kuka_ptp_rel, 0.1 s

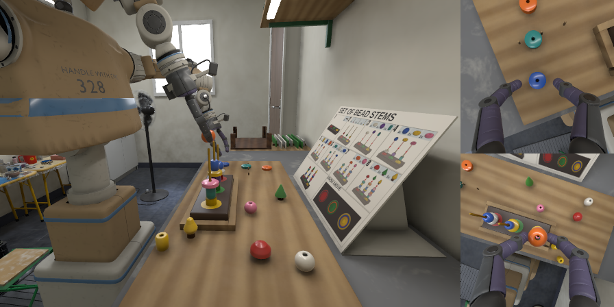R joints 122 12 -103 123 -70 -2 -85, 380 -92 220, 38 10 -92, 26 -96 0, 27, tips 0 -22 146, 0 22 146. L joints 103 61 -123 127 -51 -23 -142, 376 314 80, 37 -13 -92, -34 -94 0, 53, tips 0 35 146, 0 -35 147. Torso joints 507. Base. Camera 465 -577 300, -6 97 -25, 100 6 -2

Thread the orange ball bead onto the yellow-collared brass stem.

R: GRIP(12.4)
L: GRIP(53.8)
